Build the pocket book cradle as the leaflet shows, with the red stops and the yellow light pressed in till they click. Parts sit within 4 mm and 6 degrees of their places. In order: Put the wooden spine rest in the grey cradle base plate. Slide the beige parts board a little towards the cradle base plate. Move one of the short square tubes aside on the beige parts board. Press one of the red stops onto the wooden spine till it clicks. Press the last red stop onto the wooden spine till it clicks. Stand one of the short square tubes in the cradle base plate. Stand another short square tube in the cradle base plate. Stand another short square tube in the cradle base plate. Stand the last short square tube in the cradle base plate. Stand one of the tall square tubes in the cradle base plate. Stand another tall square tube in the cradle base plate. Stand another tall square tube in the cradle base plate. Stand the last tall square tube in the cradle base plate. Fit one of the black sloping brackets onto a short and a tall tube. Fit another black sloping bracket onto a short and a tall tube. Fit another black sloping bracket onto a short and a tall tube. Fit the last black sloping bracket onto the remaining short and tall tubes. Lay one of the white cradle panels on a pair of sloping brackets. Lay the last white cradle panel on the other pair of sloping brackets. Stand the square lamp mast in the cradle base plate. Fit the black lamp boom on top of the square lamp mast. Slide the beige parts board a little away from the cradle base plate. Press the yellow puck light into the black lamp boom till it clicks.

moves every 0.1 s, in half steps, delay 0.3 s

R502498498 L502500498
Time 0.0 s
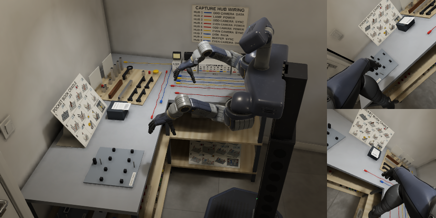C536 R519739646500600500406500534096t515488623i521606624m504606625r487607622l472604602e598726679 L486756551500600500594500466096t515512623i521394624m504394625r487393622l472396602e564748570

hold
Ri501500500r500489501l500498501
Ri502500500m501500500r500458494l502476507
Ri502500500m502500500r502437467l506446496
Rm502500500r503449447l507439468
Rr502477457l505461455
Rl501489465
Rr500500496l500501484
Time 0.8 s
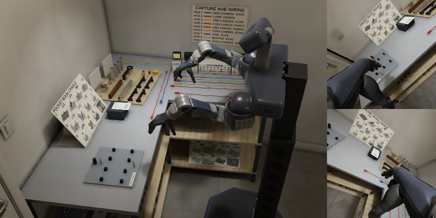C536 R519739646500600500406500534096t515488623i523605624m505606625r488563614l474577609e598726679 L486756551500600500594500466096t515512623i521394624m504394625r487393622l472396602e564748570

Rr500500498l500501494
Rr500500495l501500497
Rr500500498 Li501500500r500511501l500502501
Rr500500498 Li502500500m501500500r500542494l502524507
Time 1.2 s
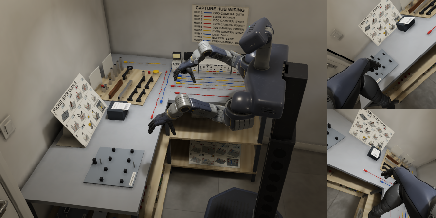C536 R519739646500600500406500534096t515488623i523606624m506606625r490540571l478539563e598726679 L486756551500600500594500466096t515512623i521394624m504394625r487393622l472396602e564748570

Rr500500499 Li502500500m502500500r502563467l506554496
Lr503551448l507561468
Ll505539455
Ll501511465
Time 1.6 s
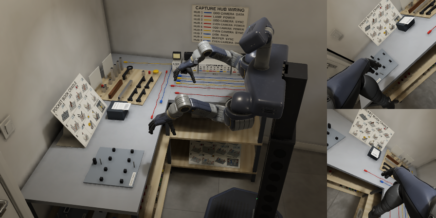C536 R519739646500600500406500534096t515488623i523606624m506606625r490540568l479539560e598726679 L486756551500600500594500466096t515512623i522395624m504394625r487410622l472402605e564748570

Ll500499484
Lr500499495l500499494
L499498496l501500497
L495494497501500504500
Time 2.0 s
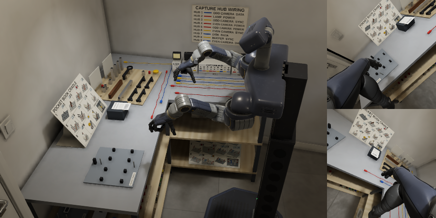C536 R519739646500600500406500534096t515488623i523606624m506606625r490540567l479539560e598726679 L486756551500600500594500466096t515512623i523394624m506394625r490460571l479462566e564748570

L487486496502500508500r500500499e489506494
L479478496502500512500e480510490
L470470494503500516500e473512487
L464462493504502520500e466514482
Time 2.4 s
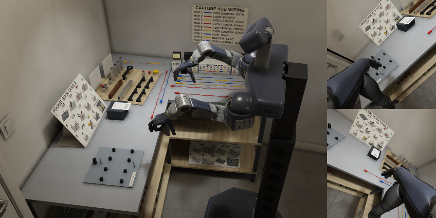C536 R519739646500600500406500534096t515488623i523606624m506606625r490540567l479539560e598726679 L486755551499600500594501466096t515512623i523394624m506394625r490460567l479461560e563748570

L460454493502502522500e461518475
L456448494501504526500e457522470
L456446496501506528500e454524464
L457444498501508528500e451526457
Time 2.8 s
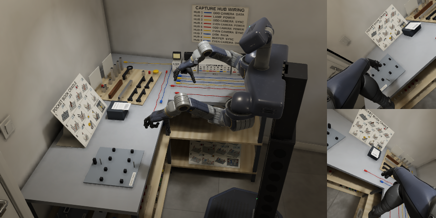C536 R519739646500600500406500534096t515488623i523606624m506606625r490540567l479539560e598726679 L480750550490599501594510466096t515512623i523394624m506394625r490460566l479461560e558750567

L462446501499510529500e453528448
L466450505499512529500e456530441
L471458510497516527500e457530437
L479470516496520521500e460530430
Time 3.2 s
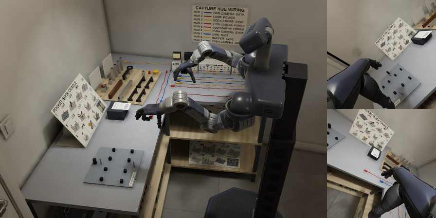C536 R519739646500600500406500534096t515488623i523606624m506606625r490540567l479539560e598726679 L468737550469595503588530462096t515512623i523394624m506394625r490460566l479461560e547755560

L487484519495522517500e467530423
L493510516494524509500e478532419
L496548503490526500500e493536414
L502580489488526490500e509538411
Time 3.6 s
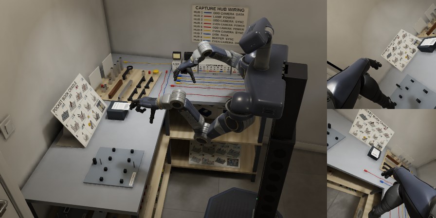C536 R519739646500600500406500534096t515488623i523606624m506606625r490540567l479539560e598726679 L461728553452588506575544452096t515512623i523394624m506394625r490460566l479461560e538761546

L511596482489526484500e522536414
L519598480494526481500e532532423
L523586481504520481500e533526430
L518564486514508479500e529520439
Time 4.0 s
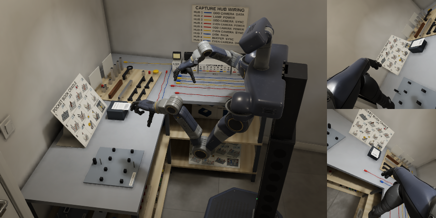C536 R519739646500600500406500534096t515488623i523606624m506606625r490540567l479539560e598726679 L460737555453588508564540435096t515512623i523394624m506394625r490460566l479461560e535769528

L515544491522498477500e523512449
L513536493524496477500e522508455
L513534493526494477500e523508459
L515532495526492477500e523508463
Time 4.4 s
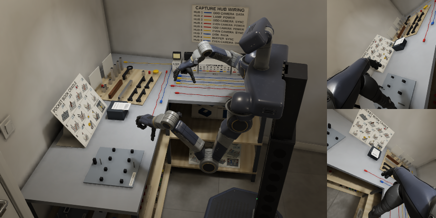C536 R519739645500600500406500534096t515488623i523606624m506606625r490540567l479539560e598726679 L464756552468593515560533427096t515512623i523394624m506394625r490460566l479461560e542775512

L518530497526492477500e525506469
L518524497524494477500e524504475
L518522497524494477500e523502481
L516518499522494479500e523504483
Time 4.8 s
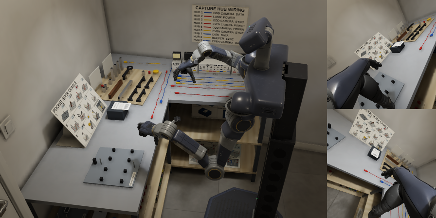C536 R519739646500600500406500534096t515488623i523606624m506606625r490540567l479539560e598726679 L467763551482594529568534435096t515512623i523394624m506394625r490460566l479461560e547777503

L514514499521494482500e520504486
L512510500517494484500e516502489
L510508500516494487500e515502493
L508506500512496489500e511502496
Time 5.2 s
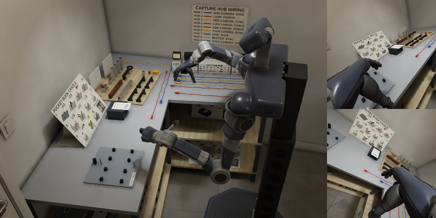C536 R519739645500600500406500534096t515488623i523606624m506606625r490540567l479539560e598726679 L471768552497588547578532446096t515512623i523394624m506394625r490460566l479461560e553777498

L508504498509498492500e507500495
L506502499505498495500
hold
hold
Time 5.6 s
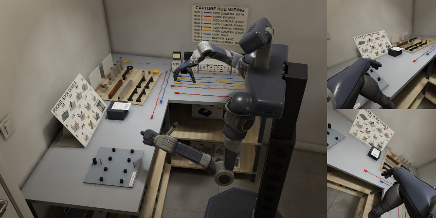C536 R519739645500600500406500534096t515488623i523606624m506606625r490540567l479539560e598726679 L474770552504582557583529453096t515512623i523394624m506394625r490460566l479461560e556778497

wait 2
L502498498
hold
L504498497
hold
L502498498
hold
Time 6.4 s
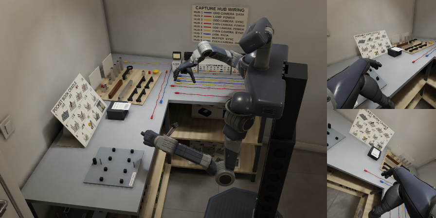C536 R519739645500600500406500534096t515488623i523606624m506606625r490540567l479539560e598726679 L474771552505580559584528454096t515512623i523394624m506394625r490460566l479461560e557778497

B501500501
B505499509
B511497523
B519496538
B526495551
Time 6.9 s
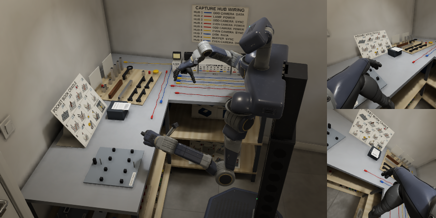C536 R519739645500600500406500534096t515488623i523606624m506606625r490540567l479539560e598726679 L474770552505580559584528454096t515512623i523394624m506394625r490460566l479461560e557778497

B531494561
B534493567
B535493570
B535493570
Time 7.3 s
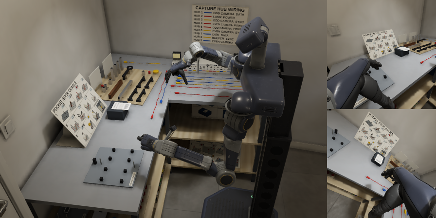C536 R503739640500600500403500524096t515488623i523606624m506606625r490540567l479539560e577726681 L469770542499580559589528463096t515512623i523394624m506394625r490460566l479461560e556778495

B533494566
B529494558
B523495548
B517496535
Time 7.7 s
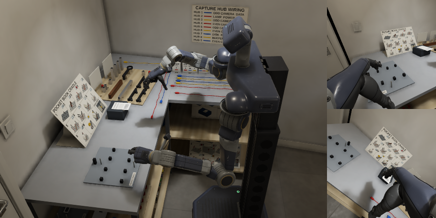C536 R473739624500600500400500503096t515488623i523606624m506606625r490540567l479539560e538726680 L459770521487580558594528483096t515512623i523394624m506394625r490460566l479461560e556778494

B510498519
B504498509
B503493513
B507485527
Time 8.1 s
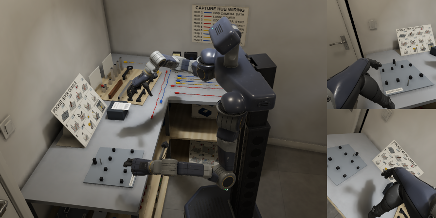C536 R454739608501600500401501488096t515488623i523606624m506606625r490540567l479539560e510726673 L456771505478580555596528497096t515512623i523394624m506394625r490460566l479461560e556778492

B513477542
B517471554
B520467563
B522464569
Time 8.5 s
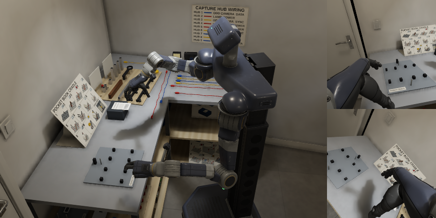C536 R451738604500600500401500483096t515488623i523606624m506606625r490540567l479539560e502726673 L458770501475580554596528502096t515512623i523394624m506394625r490460566l479461560e556778494

B523463571
B522464569
B520467564
B517471557
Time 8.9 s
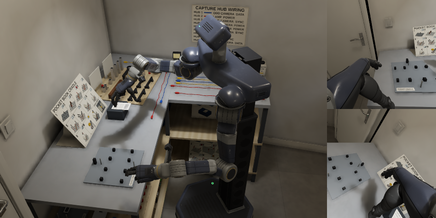C536 R433739593501600500406500465096t515488623i523606624m506606625r490540567l479539560e472726670 L459770493466580549594528519096t515512623i523394624m506394625r490460566l479461560e559778504

B514476546
B509483531
B505492516
hold
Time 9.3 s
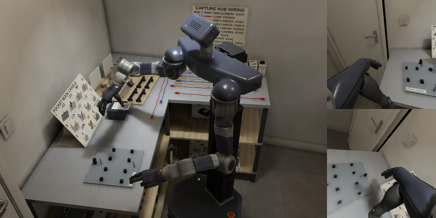C536 R419739578501600500415500447096t515488623i523606624m506606625r490540567l479539560e442726660 L464770485457581541588528537096t515512623i523394624m506394625r490460566l479461560e560778515

hold
hold
hold
hold
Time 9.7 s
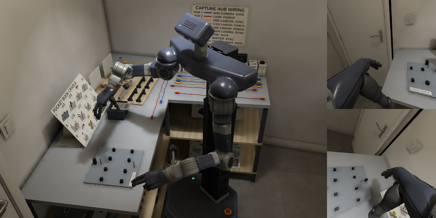C536 R415739573500600500418500442096t515488623i523606624m506606625r490540567l479539560e433726656 L466770483455580538586528543096t515512623i523394624m506394625r490460566l479461560e559778518

hold
hold
hold
R499498535503506504500t500505501i500492501m500495500
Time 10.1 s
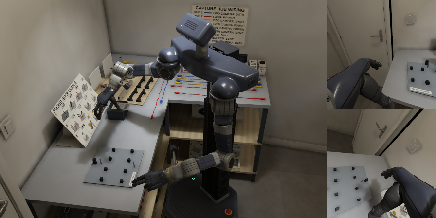C536 R415739573500600500418500442096t515488623i523606624m506606625r490540567l479539560e433726656 L466770483455580538586528543096t515512623i523394624m506394625r490460566l479461560e559778518

R494498573504512509500t500512501i500485501m500488500
R492500595504514511500t500511501i501486501m500488500
R491500602506516511500t500513500i501489500m500488500e558512570
R490498604507518513500t500512500i500489500m500488500e566510569
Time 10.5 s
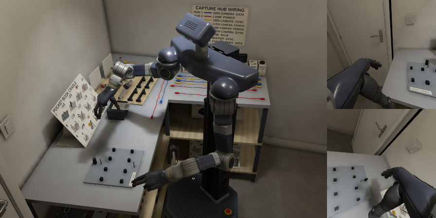C536 R415739575499600501417500444096t515489623i523603625m506605625r490540567l479539560e435726658 L466770482455580539586528543096t515512623i523394624m506394625r490460566l479461560e559778518

R490498604507518513500t500512500i500489500m500488500e576516565
R490498604507518513500t500513500i500489500m500488500
R490500604507516513500t500511500i500495500m500488500
R490502604506516511500t500508500i500495500m500495500
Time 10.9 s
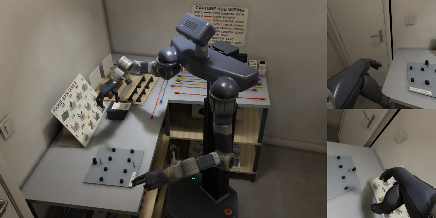C536 R413739597491599505411494454068t515505624i524586626m506589625r490540567l479539560e448730673 L466770483455580538586528543096t515512623i523394624m506394625r490460566l479461560e559778518

R490504604506518511500t500502500m500496500e583540521
R490508604508518511500t500499500i500498500m500499500e570566493
R489512602506516509500t500504499i500496499m500495499r500501498l500500499e559582466
R487516602505518505500t500502500i500499500m500499500r500501499e543584451
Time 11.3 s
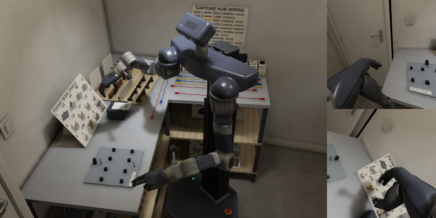C536 R410739620483598511407488465042t515519624i524576626m506575625r490540567l479539560e467736683 L466770483455580538586528543096t515512623i523394624m506394625r490460566l479461560e559778518

R487522602505518505500t500504500i500498500m500498500e536572446
R489526600505516503500t500499500i500501500m500501500e526564444
R489528600504516501500t500499500l500500501e516554446
R488534598504518499500e509542449
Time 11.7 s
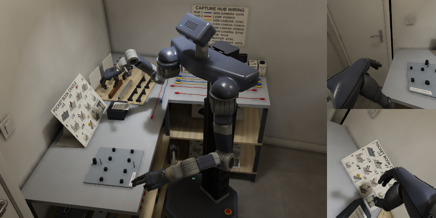C536 R407742643479596518404483477036t515521624i524572625m506572625r490540565l479539559e481753678 L466770483455580538586528543096t515512623i523394624m506394625r490460566l479461560e559778518

R488536598504518499500e499536451
R486540596504516499500e489530453
R488544594502516498500e482522459
R487546592501516496500e477514466
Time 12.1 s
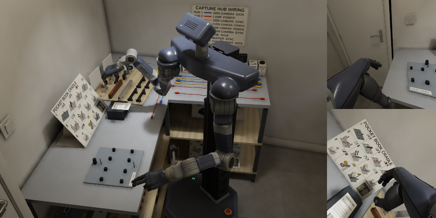C536 R405747662480595522402482487037t515521624i524573625m506573625r490540566l479539560e485764666 L466770483455580538586528543096t515512623i523394624m506394625r490460566l479461560e559778518

R487550590501514494500e472508471
R487552590500514492500e467502478
R487552588501516494500e469496490
R485550589501516494500
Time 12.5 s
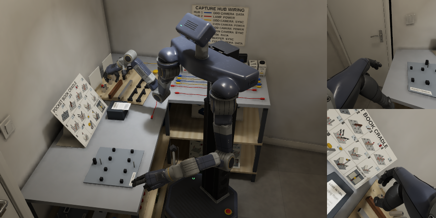C536 R402758686486596525401485501037t515521624i524573625m506573625r490541566l478539560e482770658 L466770483455580538586528543096t515512623i523394624m506394625r490460566l479461560e559778518

R485550591501514494500
R485548591501514494500
R487548590501516494500
R485548591501516494500
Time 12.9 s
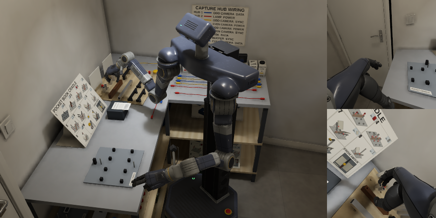C536 R400769704494596526401491511037t515521624i524573625m506573625r490541566l478539560e476769656 L466770483455580538586528543096t515512623i523394624m506394625r490460566l479461560e559778518

R486548584501514496500
R488546563502512498500
R493542538
R495524517500504500500
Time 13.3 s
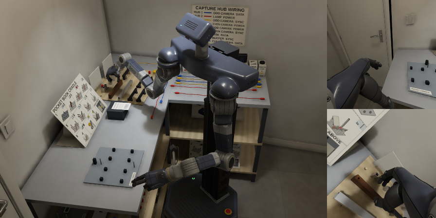C536 R397783726504597525403498523037t515521624i524573625m506573625r490541566l478539560e472764662 L466770483455580538586528543096t515512623i523394624m506394625r490460566l479461560e559778518

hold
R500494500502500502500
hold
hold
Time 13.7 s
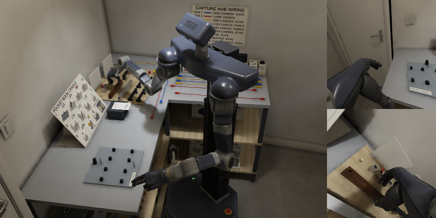C536 R396792736508597524404501529037t515521624i524573625m506573625r490541566l478539560e470760665 L466770483455580538586528543096t515512623i523394624m506394625r490460566l479461560e559778518

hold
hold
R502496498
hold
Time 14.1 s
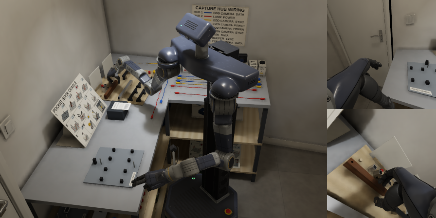C536 R396792736508597525404500529037t515521624i524573625m506573625r490541566l478539560e470760665 L466770483455580538586528543096t515512623i523394624m506394625r490460566l479461560e559778518

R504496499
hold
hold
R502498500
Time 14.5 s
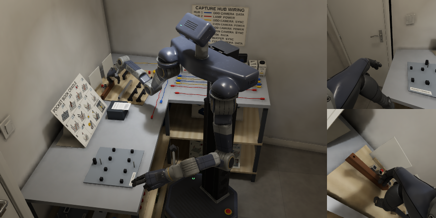C536 R395792736507597525404500529037t515521624i524573625m506573625r490541566l478539560e470760665 L466770483455580538586528543096t515512623i523394624m506394625r490460566l479461560e559778518

R488494490494498501500
R467486476485496505500
R448482463475494507500
R437478457471494508500
R441486460473494507500
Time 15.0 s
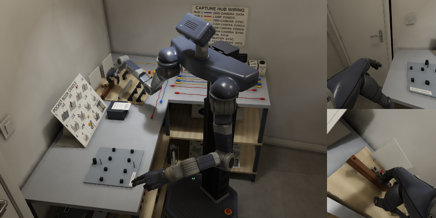C536 R393791734507597522404500528037t515521624i524573625m506573625r490541566l478539560e469760665 L466770483455580538586528543096t515512623i523394624m506394625r490460566l479461560e559778518

R460506471481496506500
R481516485491498504500
R495508495
R502498500498500500500
